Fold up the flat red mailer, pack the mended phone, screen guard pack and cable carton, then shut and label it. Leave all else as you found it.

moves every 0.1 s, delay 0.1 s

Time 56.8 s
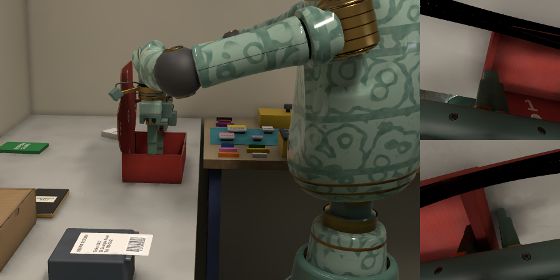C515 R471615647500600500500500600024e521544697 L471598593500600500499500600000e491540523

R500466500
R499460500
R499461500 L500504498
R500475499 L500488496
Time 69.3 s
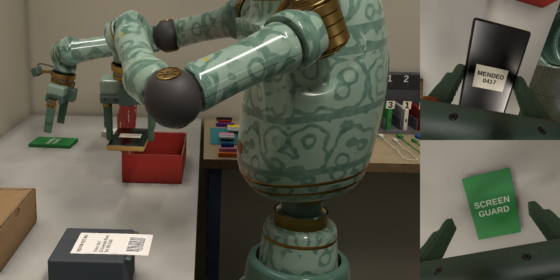C515 R393603673479598501505500600109e474538689 L466580553499599514600501502074e491544480

R500500500 L514505538
L505507547
L501509550e483510546
L500509551e487512549
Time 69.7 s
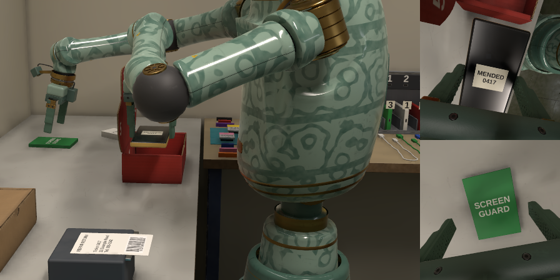C515 R393604673479598501505500600109e474538689 L474582568500599513600500501074e485544491

L499509551e490510549
L499509551e493508549
L499509552e497508549
L499509552
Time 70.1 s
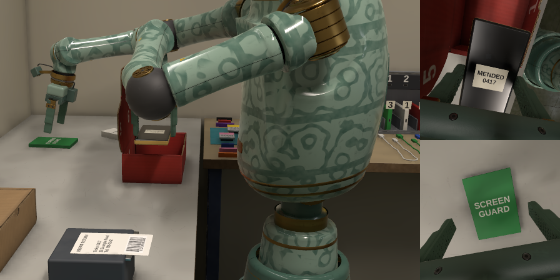C515 R393604673479598501505500600109e474538689 L473586590500599513600500501074e479548513

L499510551
L499509551
L499508548
L500505530e509505529
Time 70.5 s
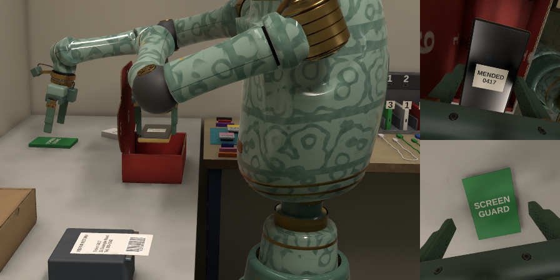C515 R393604673479598501505500600109e474538689 L472591613500599513600500501074e480550535

Le505505510
L500499500
hold
hold
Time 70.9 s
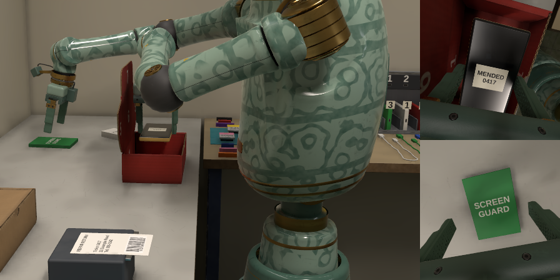C515 R393604673479598501505500600109e474538689 L471592620500599514600500501074e482551542

hold
hold
L500498499
hold
hold
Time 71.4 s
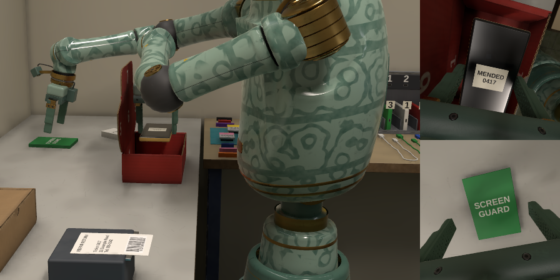C515 R393604673479598501505500600109e474538689 L471592620500599514600500501074e482551542

hold
R496511502 L501518499500501500500
R492523504 L501536498
R494527503 L500541498
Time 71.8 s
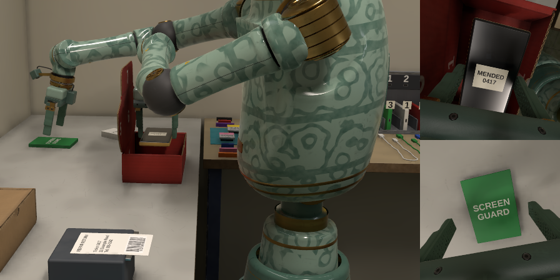C515 R391607674479598501505500600109e473539688 L471598620500599514600500500074e483553542

R498522501500500500482 L500537499
R500512500 L501527500
R500503500500500501485 L501516500
L500507500
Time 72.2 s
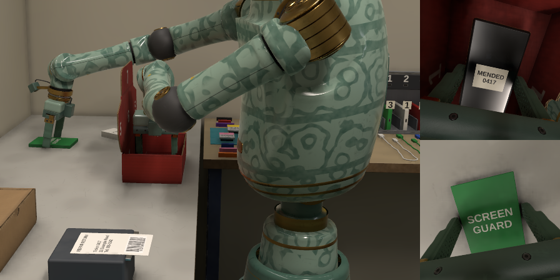C515 R390615674480598501505500600084e471543683 L471612620500599514600500500074e488561542

R501500500 L500503500500500500510
hold
hold
hold
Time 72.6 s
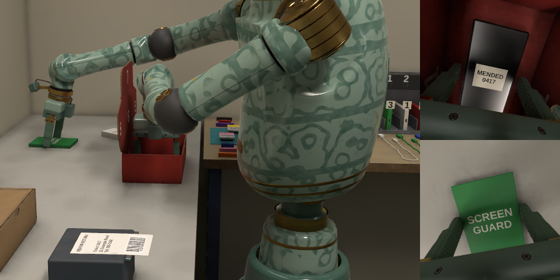C515 R390615674479598501505501600084e471543683 L471614620500599514600500500084e489562542

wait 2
R501487500 L500479499
R501473500 L500458499
R500459500e501479512 L501452495
R501452500 L501457489500500500493
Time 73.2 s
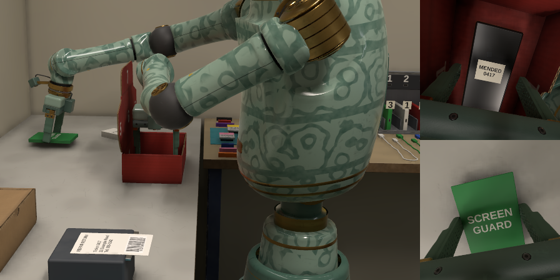C515 R390610674479598501505500600084e472541685 L471605620500599514600500500084e486558542

R505451500 L499466477
R512457501500498499500 L499476465499500499493
R525471502500489499500 L499482457e490491462
R538485504500481500500 L499484453498500500492e493492457
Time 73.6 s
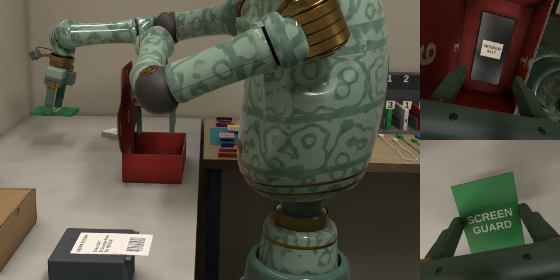C515 R393590674479598501504500600084e474531692 L471590610500599514600500500070e480550532

R548494505500478500500 L499485452e496490455
R553498505500477499500 L499485451499500499493e499488455
R554500505499476499500 L498486451499500499500e502488455
R554500505499476499500 L498486450498500500493e505488456
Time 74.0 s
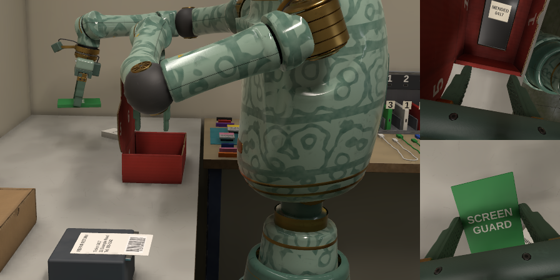C515 R412586677479598495473499596084e490529707 L471583590500599513600500500055e478546513

R554500506500476499500 L499485451
R555500506500477499500 L499486451499500499492
R555500506499477499500 L498486451499500499500
R555500505499476499500 L499487454
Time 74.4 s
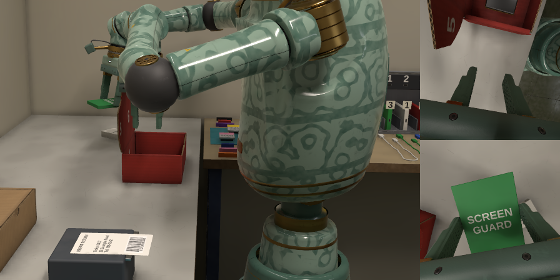C515 R435586680483598489441499581084e509523718 L470577569500599512600500500040e482541493

R555500506500476500500 L500492472498500500500e510494479
R554500506500477500500 L500497490e503499494
R552501504499477499500e542483501
R548501499499477499500
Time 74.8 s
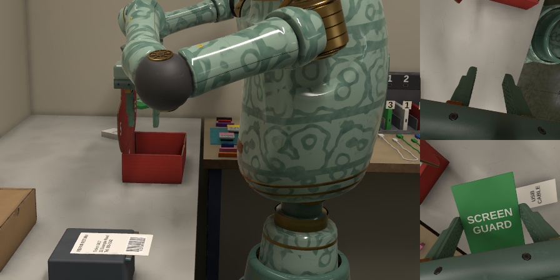C515 R459586683488598483417499556084e529513722 L470573556500599511600500500040e487538483

R535501485500481499500
R520503471500487499500
R507505459500490499500
R500505451500491500500
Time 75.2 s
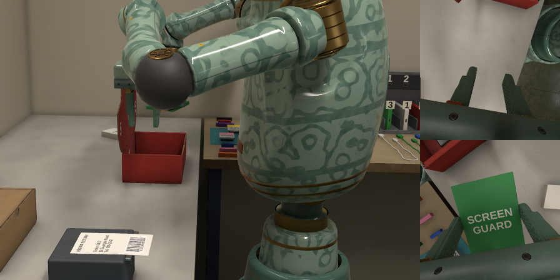C515 R474587677493598480405500531084e537510721 L470573556500599510600500500040e487538483

R497504447500492500500
R497504447500493500500
R497505447499493500500
R497505447499492500500
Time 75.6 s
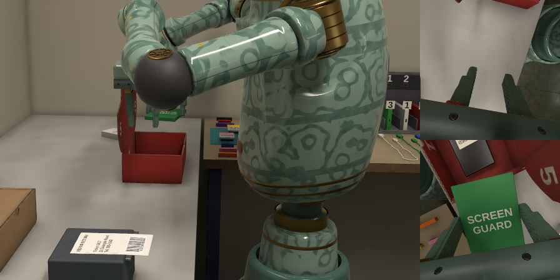C515 R474589655496598480402500519084e520519721 L470573556500599510600500500040e487537483

R497505448500492500500e446528479
R497504448500492500500
R497504447500492500500
R498505451500493500500
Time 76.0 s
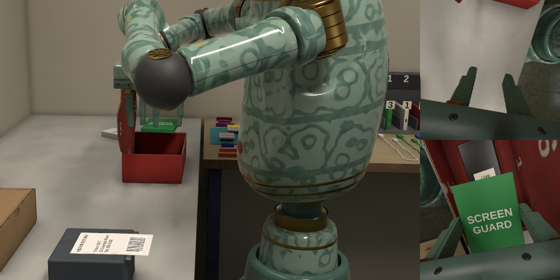C515 R473591631499598480400500507084e496531711 L470573556500599510600500500040e487537483

R499502470
R501500490499499500500
hold
hold
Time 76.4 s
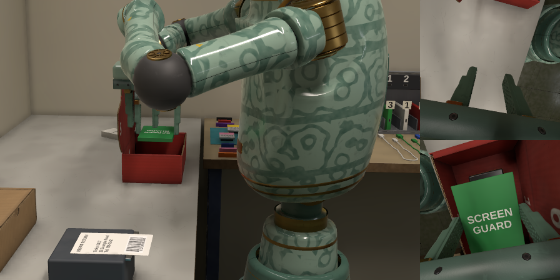C515 R472593618500598480400500501084e483537700 L470573556500599510600500500040e487537483

hold
hold
hold
L500499499
hold
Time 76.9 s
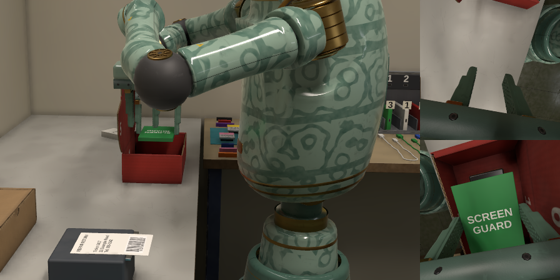C515 R472593618500598479400500501084e484537701 L470573556500599510600500500040e487538483

hold
hold
R500516499
R500533499
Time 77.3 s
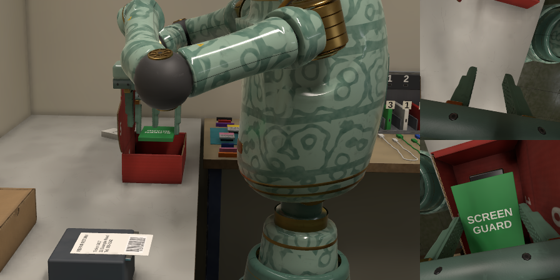C515 R472593618500598479400500501084e484537701 L470573556500599510600500500040e487537483

R500536499
R500531500
R501522500 L501500500
R501514500500499501500
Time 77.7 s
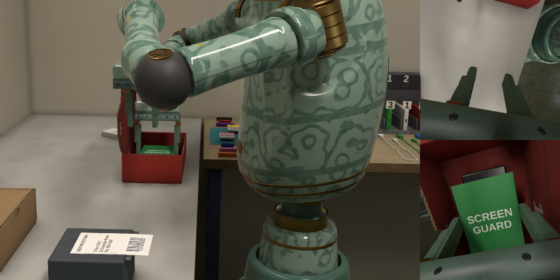C515 R472607617501598479400501501084e486545699 L470573556500599510600500500040e487537483

R500507500
R500502500500500500511
hold
hold
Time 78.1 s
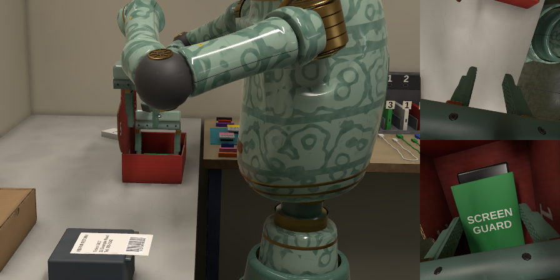C515 R472611617500598479400500500089e486547699 L470573556500599510600500500040e487538483

R500500500
hold
hold
R501476500
R501455502
